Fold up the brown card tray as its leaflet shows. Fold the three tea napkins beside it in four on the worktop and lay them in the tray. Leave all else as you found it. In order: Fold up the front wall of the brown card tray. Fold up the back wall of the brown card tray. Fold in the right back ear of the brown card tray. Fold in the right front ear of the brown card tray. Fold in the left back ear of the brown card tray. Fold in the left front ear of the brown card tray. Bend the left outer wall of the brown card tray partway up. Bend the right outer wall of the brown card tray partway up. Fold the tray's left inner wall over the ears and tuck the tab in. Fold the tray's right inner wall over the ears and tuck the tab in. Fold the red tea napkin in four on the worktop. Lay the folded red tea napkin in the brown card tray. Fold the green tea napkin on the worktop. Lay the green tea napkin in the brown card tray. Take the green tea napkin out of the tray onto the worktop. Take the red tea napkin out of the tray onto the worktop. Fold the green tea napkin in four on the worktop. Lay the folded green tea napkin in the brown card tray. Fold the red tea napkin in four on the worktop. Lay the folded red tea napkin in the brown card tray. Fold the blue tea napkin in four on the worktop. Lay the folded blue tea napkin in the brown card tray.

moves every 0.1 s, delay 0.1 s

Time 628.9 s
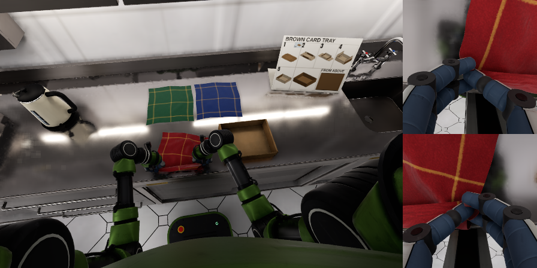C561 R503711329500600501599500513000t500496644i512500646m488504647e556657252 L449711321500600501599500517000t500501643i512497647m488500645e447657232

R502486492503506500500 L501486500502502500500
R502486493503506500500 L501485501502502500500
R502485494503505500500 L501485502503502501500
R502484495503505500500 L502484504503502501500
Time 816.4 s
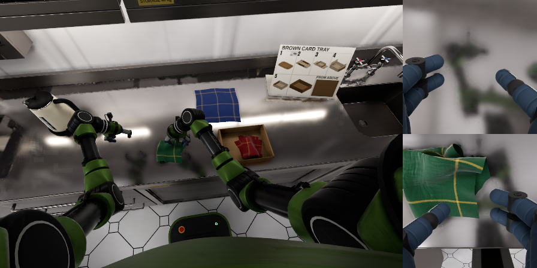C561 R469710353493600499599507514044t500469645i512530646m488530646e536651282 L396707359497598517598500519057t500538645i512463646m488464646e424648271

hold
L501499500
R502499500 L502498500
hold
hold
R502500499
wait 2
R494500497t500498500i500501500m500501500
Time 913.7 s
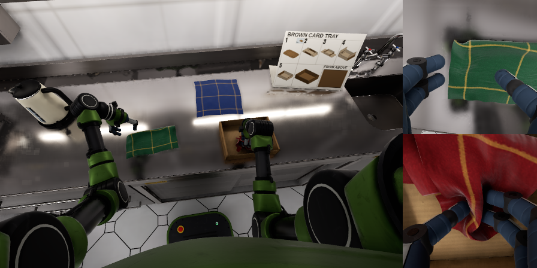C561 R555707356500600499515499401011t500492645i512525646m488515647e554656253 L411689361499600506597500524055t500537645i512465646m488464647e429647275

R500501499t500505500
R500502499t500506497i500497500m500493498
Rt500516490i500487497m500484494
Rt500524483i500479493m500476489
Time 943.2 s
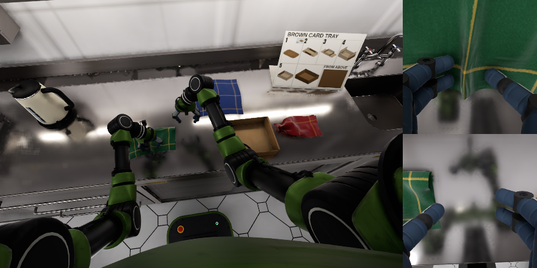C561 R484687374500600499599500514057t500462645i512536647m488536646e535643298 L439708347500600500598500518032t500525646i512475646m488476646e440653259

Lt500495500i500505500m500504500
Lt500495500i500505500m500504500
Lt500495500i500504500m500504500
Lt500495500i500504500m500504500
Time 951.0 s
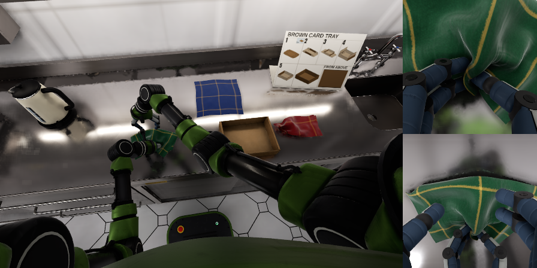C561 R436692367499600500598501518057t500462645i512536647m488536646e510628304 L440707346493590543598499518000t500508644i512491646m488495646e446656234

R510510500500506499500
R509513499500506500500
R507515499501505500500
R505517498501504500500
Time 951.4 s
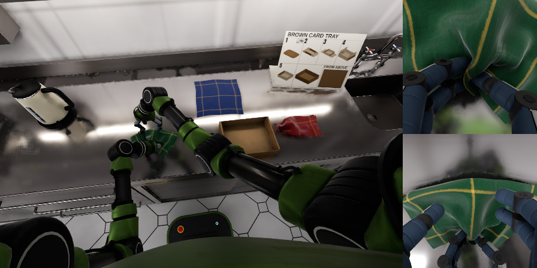C561 R439695367500600500599500512057t500462645i512536647m488536646e512630303 L440707346493590543598499518000t500508644i512491646m488495646e446656234

R503519498
R502520498500502500500
R502519499
R502517499
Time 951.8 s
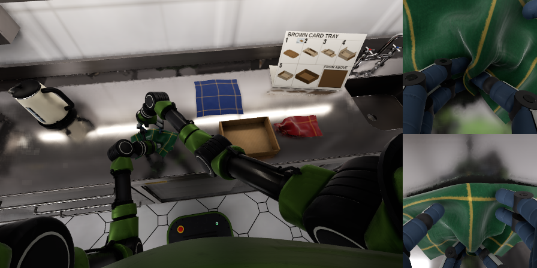C561 R440702367501600500600499509057t500462645i512536647m488536646e512630303 L440707346493590543598499518000t500508644i512491646m488495646e446656234

R502515499
R501510499
hold
hold
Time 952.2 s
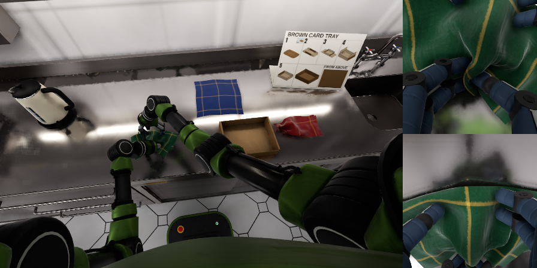C561 R440706367501600500600499508057t500462645i512536647m488536646e511629304 L440707346493590543598499518000t500508644i512491646m488495646e446656234

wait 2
R501499499
R501501499
R501502499
R501503499
R501503499
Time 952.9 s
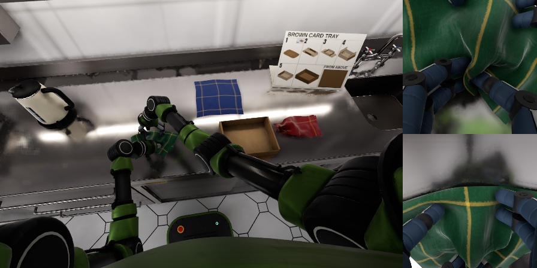C561 R440707367501600500600499508057t500462645i512536647m488536646e511629304 L440707346493590543598499518000t500508644i512491646m488495646e446656234

R502503499
R502503499
R501503499
R501503499
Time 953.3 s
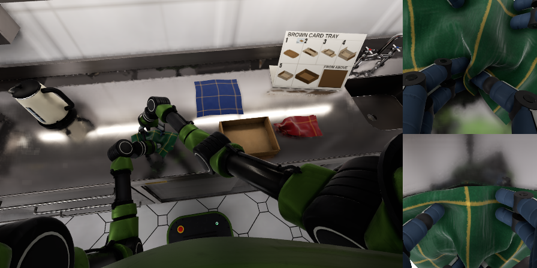C561 R440708367500600500600500508057t500462645i512536647m488536646e511628304 L440707346493590543598499518000t500508644i512491646m488495646e446656234

hold
Lm500511495
Lt500488495i500509496
Lm500512495
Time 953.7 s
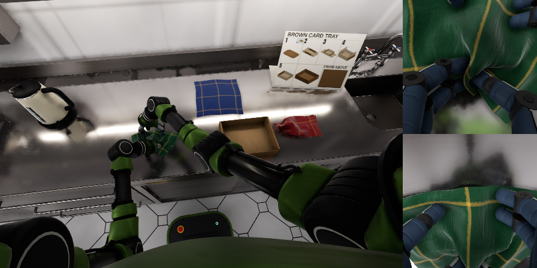C561 R439708367500600500600500508057t500463645i512537647m488537646e510628305 L439707346493590543598499518000t500508644i512491646m488495646e445656234

R502503498 Lt500487494i500510496
Lt500489495i500508496m500511495
Rt500505500i500495500m500495500
hold
Rt500505500i500495500m500495500
Rt500505500i500495500m500495500
R503502498t500505500i500495500m500495500
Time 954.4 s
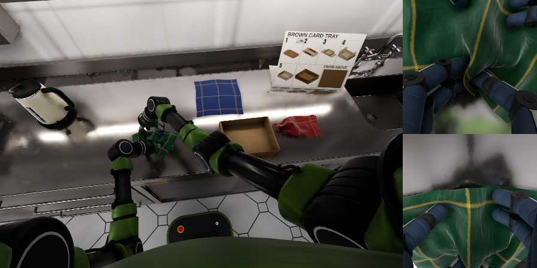C561 R439708367500600500600500508048t500467645i512532646m488532646e510628305 L439707346493590543598499518000t500508644i512491645m488495646e445656234

Ri500495500m500495500
Rt500504500i500495500m500496500
R502503498t500504500i500495500m500496500
Rt500504500i500495500m500496500
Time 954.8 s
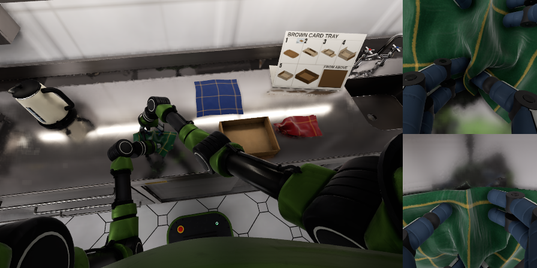C561 R440708367500600500600500508038t500472645i512527646m488527646e511628305 L439707346493590543598499518000t500508644i512491645m488495646e446656234

Rt500504500i500495500m500496500
Rt500504500i500496500m500496500
Rt500504500i500496500m500496500
R502502498t500504500i500496500m500496500
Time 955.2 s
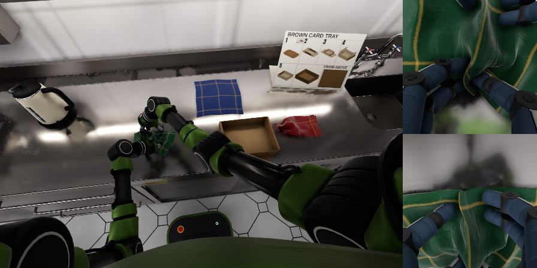C561 R439708367500600500600500508030t500476645i512522646m488523646e511628305 L439707346493590543598499518000t500508644i512491645m488495646e446656234

Rt500504500i500496500m500496500
Rt500503501i500496501m500496501
R502503498t500503501i500496501m500496501
Rt500504500i500496500m500496500
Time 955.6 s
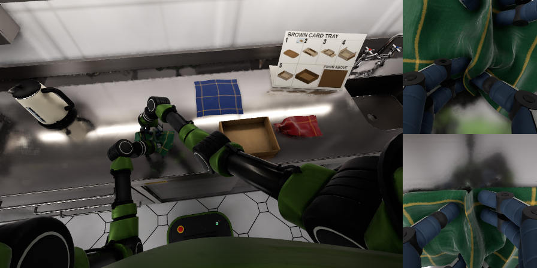C561 R439708367500600500600500508020t500481645i512517647m488519647e511628305 L439707346493590543598499518000t500508644i512491645m488495646e446656234

Rt500505500i500495500m500495500
R503503498t500505500i500495500m500495500
Rt500504500i500495500m500495500
Rt500504500i500495500m500495500
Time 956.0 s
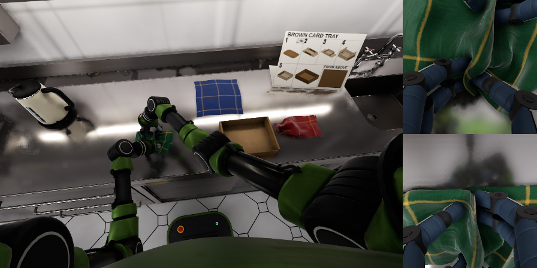C561 R439708367500600500600500508009t500486645i512511647m488513646e511628305 L439707346493590543598499518000t500508644i512491645m488495646e445656234

Rt500504500i500495500m500495500
Rt500504500i500495500m500495500
R502503498t500499500i500494500m500495500
Rt500499500i500494500m500494500
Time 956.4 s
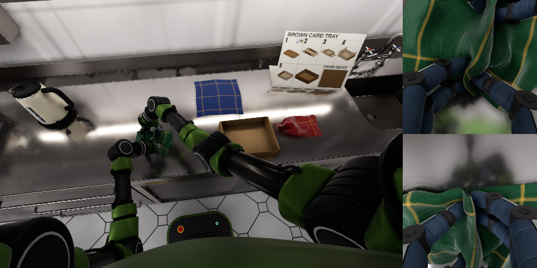C561 R440708367500600500600500508002t500489645i512507647m488509647e511628305 L439707346493590543598499518000t500508644i512491645m488495646e445656234

Ri500494500m500494500
R501502498m500494500
Rt500504498i500496498m500497498
Rt500516493i500487494m500488494
Rt500527486i500479488m500480489
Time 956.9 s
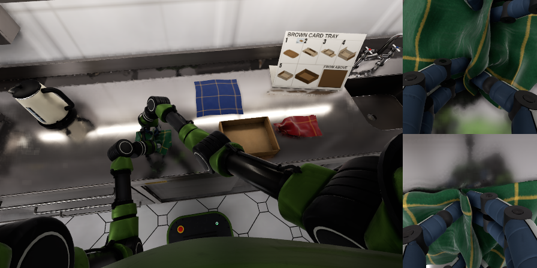C561 R439708367500600500600500508001t500486646i512503648m488505647e510628305 L439707346493590543598499518000t500508644i512491645m488495646e445656234

R502502498t500531482i500476485m500477486
Rm500478487
Rt500529483i500476486
R502503498
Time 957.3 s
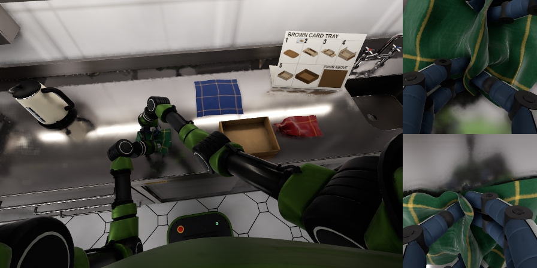C561 R439708367500600500600500508000t500488645i512503647m488502646e511628305 L440707346493590543598499518000t500508644i512491645m488495646e446656234

hold
R502502498
hold
hold
hold
R502503498
hold
hold
R502502498
hold
hold
hold
R502503498
hold
hold
R502502498
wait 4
R502498498500501500500 L501496499500502501500
R502494498 L500492499499505501500
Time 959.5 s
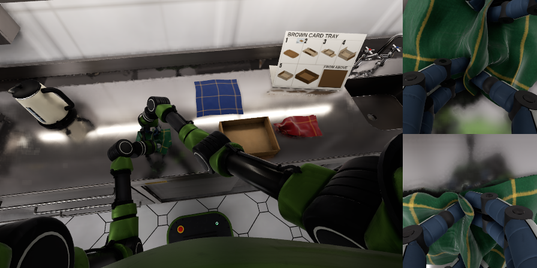C561 R439708367500600500600500508000t500488645i512503647m488502646e511628305 L439707346493590543598499518000t500508644i512491645m488495646e446656234

R502489498499502500500 L500488499499507500500
R501485498499502500500 L500486499499507500500
R500482499499503500500 L500484499499507500500t500488495i500509497
R500481498 L501483499499507500500i500510496m500512494
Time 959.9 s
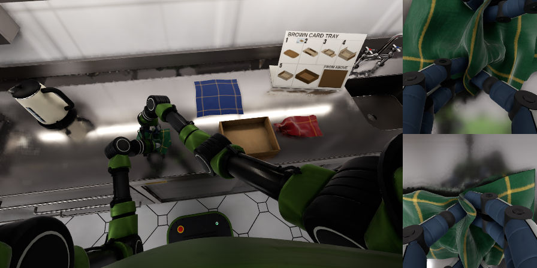C561 R440705367500600500600500506000t500490644i512503647m488502645e512629303 L439704345495590543599500512000t500508644i512491645m488495646e445656235

R499479498500502500500 L501481499499506500500t500487494
R499478499 L501480499499505501500m500513494
R498475499500500501500 L500477499t500486493i500511495
R497473499 L499475499500501502500t500485493
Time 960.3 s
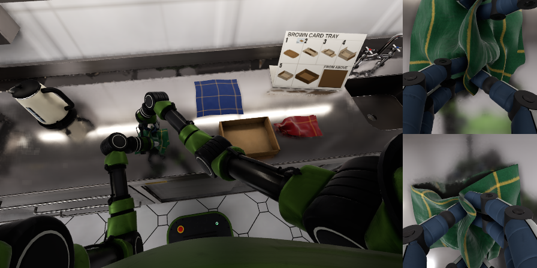C561 R439699367500600500600500504000t500490644i512503647m488502645e512631302 L439698345498591542600500505000t500508644i512491646m488495646e445656237

R497471498500499502500 L498472499500500502500i500512495m500514493
R496470498500499503500 L497470498500499503500t500484492m500515493
R495469498500498504500 L497469498500498504500i500513495
R494470498500498505500 L496470498500498505500t500483491i500513494m500516492
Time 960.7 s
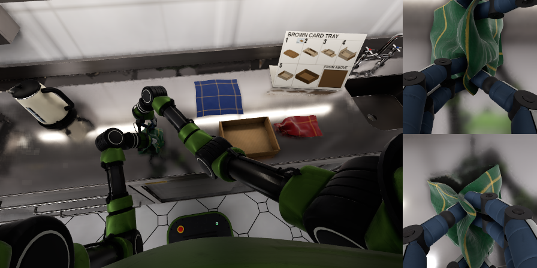C561 R438690366498600500600502505000t500490644i512503647m488502645e513631302 L438690345496591542600502505000t500508644i512491645m488495646e445656239

R494472498499498506500 L496472498500498506500
R494475498499498506500 L495474498500498506500t500482491i500514494
R495477498499498506500 L495477498499498506500t500482490m500517491
R494479498499499507500 L494479498499498507500t500481490i500515493
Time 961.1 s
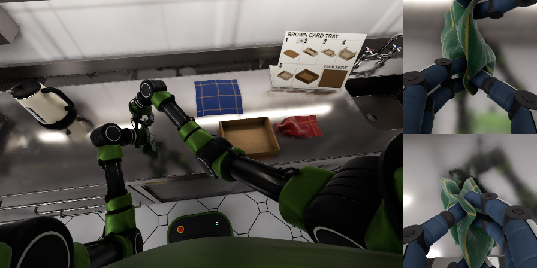C561 R435682366492600499599508507000t500490644i512503647m488502645e513632302 L437681345489590542599508507000t500508644i512491646m488495646e444656240

R494481498500499507500 L494482498499499507500t500481489m500518491
R494484498499499508500 L495484498499499507500t500480489
R495486498500499507500 L496486498500500507500i500516492m500519490
R496488498499499507500 L496487499500499507500t500479488
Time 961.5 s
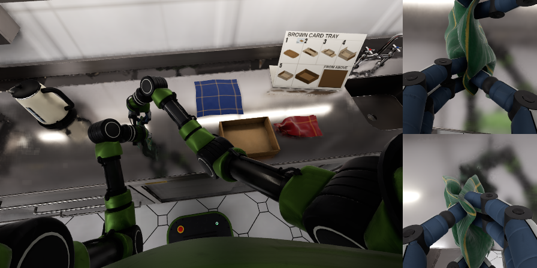C561 R433676366485599498598515508000t500490644i512503647m488502645e514632302 L434676344482590540598516509000t500508644i512491646m488495646e444656242

R496489498499500507500 L496489499500500507500i500517492
R496490498499500507500 L495490499499499507500m500520490
L497493498t500478487m500520489
R499496499 Lt500477487i500518491m500521489
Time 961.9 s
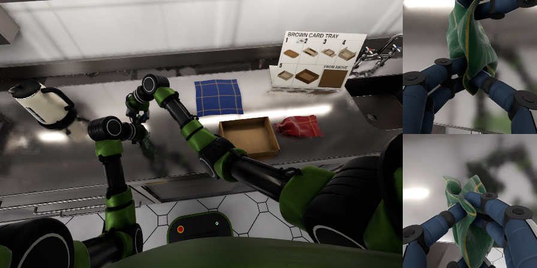C561 R431673365478597497597523509000t500490644i512503647m488502645e515633302 L432672344475588540597523509000t500508644i512491645m488495646e444656243

Lt500477486m500521488
Li500519491m500522488
L501499499t500476486
Lt500476485i500519490
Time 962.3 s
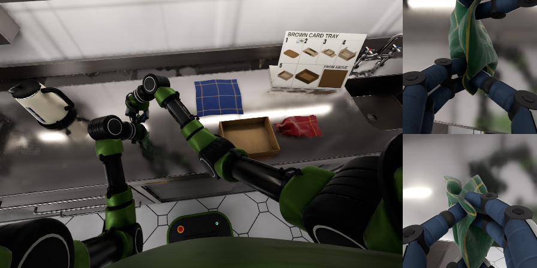C561 R431673365476597497597524509000t500490644i512503647m488502645e515633302 L432672344474588539597524510000t500507643i512491645m488495646e444656244

Lt500475485i500520490m500523487
hold
hold
hold
R504502499500500502500 L504503499500501502500
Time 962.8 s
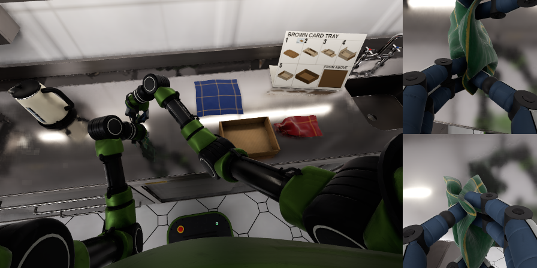C561 R431673365476597497597524509000t500490644i512503647m488502645e515633302 L432672344474588539597524510000t500507643i512492645m488495646e444656244

R506506499500500503500 L507507499500501503500
R509509500500500504500 L510511499500501504500
R511510500500500504500 L512512499501500504500
R512511500500500504500 L513512500501500504500
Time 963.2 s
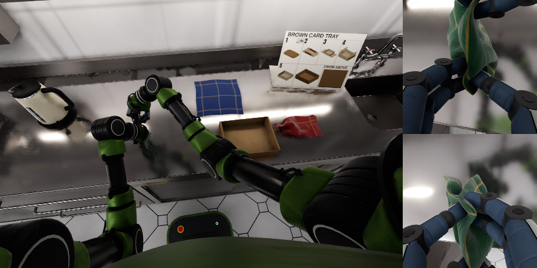C561 R432674366474597497596526509000t500490644i512503647m488502645e517634301 L433674344472588539596526509000t500507643i512492645m488495646e444656243

R513512500500500504500 L514513500500500504500
R514513501500500504500 L515514500500501503500
R516514500 L516515500500501503500
R518514501500500502500 L519515500
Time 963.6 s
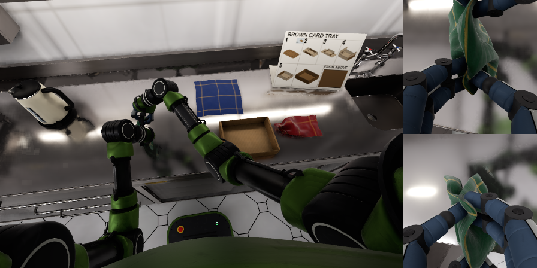C561 R435678366470595497595530509000t500490644i512503647m488502645e520637300 L437678345469586540595530509000t500507643i512492645m488495646e444656241

R520514501500500502500 L520515501
R523516501 L523515501500500501500
R524516501 L524516501
R525517501 L525516501
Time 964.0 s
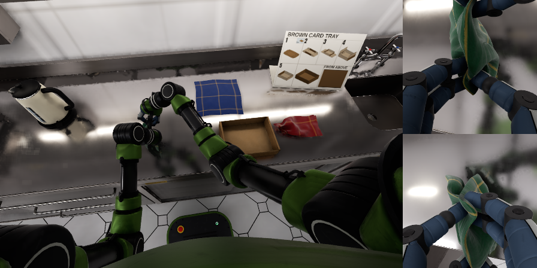C561 R441683367468595497594532509000t500490644i512503647m488502645e524639298 L443683345467586540594532508000t500507643i512492645m488495646e445656239

R526517501 L526517501
R526517502 L526517501
R526517502 L526518501
R525517502 L525518501
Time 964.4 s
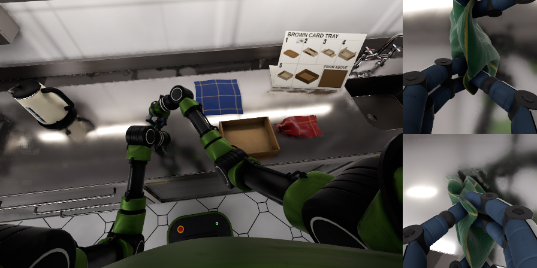C561 R448688367468595497594532509000t500490644i512503647m488502645e528642296 L450688346467586540594533508000t500507643i512492645m488495646e445656239

R524517501500500499500 L524517501500500499500
R523517501 L523516502
R522516501 L522516501501500498500
R521515501501500498500 L521515501
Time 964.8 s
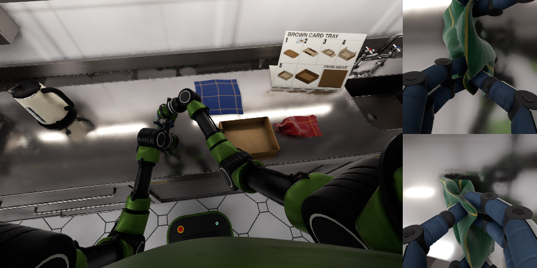C561 R456694368468595497594532509000t500490644i512503647m488502645e531643295 L458694346467586539594532508000t500507643i512492645m488495646e445656239

R520514501 L520514501501500498500
R518513500501500497500 L518513501500500497500
R517512501 L517512500
R515511500500500497500 L516511501500501497500
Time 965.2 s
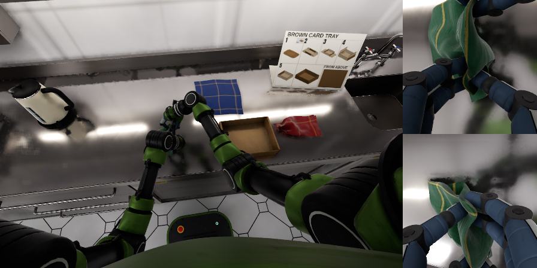C561 R462698369470595498595530509000t500490644i512503647m488502645e534645294 L464699347469586540595531509000t500507643i512492645m488495646e445656240

R514511501 L514510500
R513510500500500497500 L513509501501500497500
R512509500 L512509500
R509505500 L509506500
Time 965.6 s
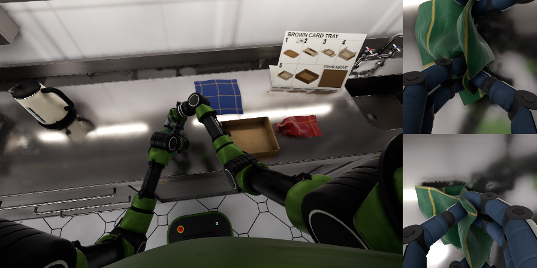C561 R466702369472596497596528509000t500490644i512503647m488502645e535645294 L468702348471587540596528508000t500507643i512492645m488495646e445656240

L505503499500500499500
hold
R501500499
hold
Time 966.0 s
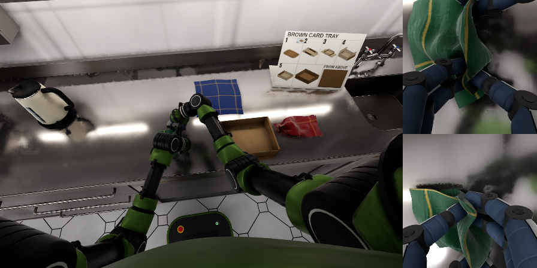C561 R469704369474596498596527509000t500490644i512503647m488502645e536645294 L471704348472587540596526509000t500507643i512492645m488495646e445656241

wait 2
R496495498 L497495499
R493491498 L493491498
R489487498 L489487498500500501500
R487485498500500501500 L487486498500500502500
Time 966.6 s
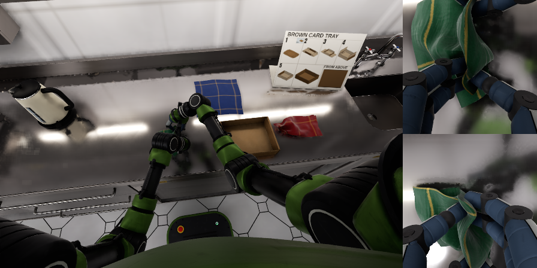C561 R467702369474596498596527509000t500490644i512503647m488502645e535645293 L469702348473587540596526509000t500507643i512492645m488495646e445656240

R485484498500500502500 L485484498
R483482498500500503500 L483483497500500503500
R481480497500500504500 L481480497500500504500
R479479497500500504500 L479479497499499505500
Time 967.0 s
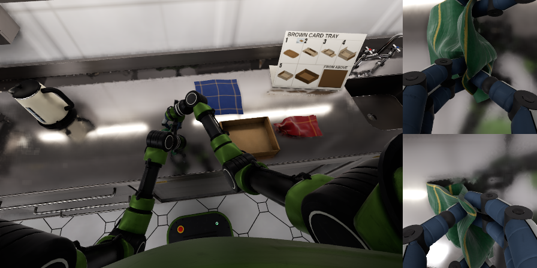C561 R463698369472596497595528509000t500490644i512503647m488502645e534645294 L465698347471587540596528508000t500507643i512492645m488495646e445656240

R477478496500500505500 L478478497499499506500
R476478496499500506500 L476478497499499506500
R475478496499500507500 L475478496499500507500
R475478496499500508500 L475478496499500508500
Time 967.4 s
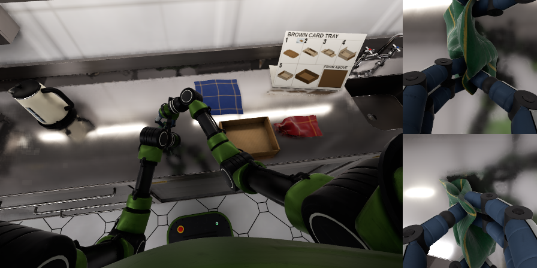C561 R455691368467594497594533509000t500490644i512503647m488502645e532644295 L457691346466585539594534509000t500507643i512492645m488495646e445656240

R475479497499500509500 L475479496499500509500
R476480497499500510500 L476480497499500510500
R477482497499500511500 L477482497499500511500
R479483496499500511500 L479484497499500511500
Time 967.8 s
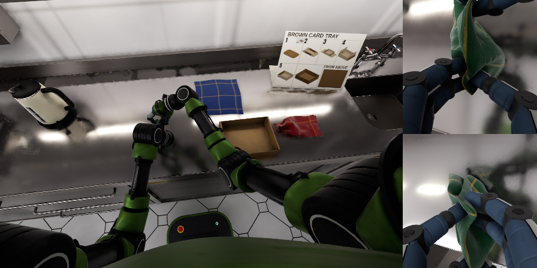C561 R447685367458591496590542508000t500490644i512503647m488502646e530643296 L450685346458582538590542508000t500507643i512492645m488495646e445656240

R481485496499500510500 L481485497499500510500
R483487497500500510500 L482487497500500510500
R484489497500500509500 L484488497499500509500
R486490498499500508500 L486490497499500508500
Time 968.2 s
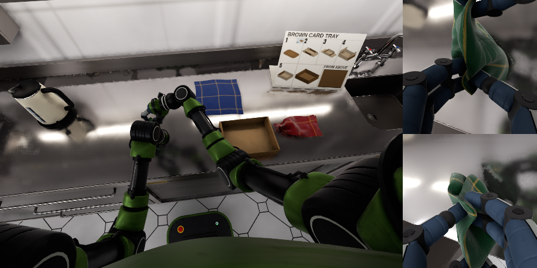C561 R441680366449586495585552508000t500490644i512503647m488502646e529642296 L443680345449577538585552508000t500507643i512492645m488495646e445656241

R490493498499500506500 L491493497499500506500
L495496498
hold
hold
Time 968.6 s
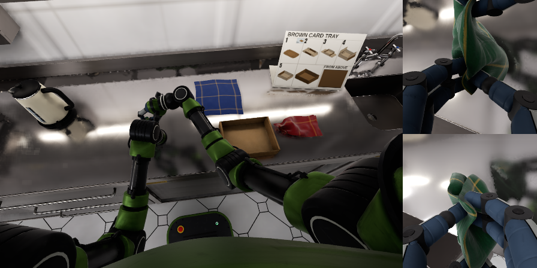C561 R438678366443582495582557508000t500490644i512503647m488502646e528642296 L440678345445575537582557507000t500507643i512492645m488495646e445656242

hold
R501499499
hold
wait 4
R492499497 L492499498
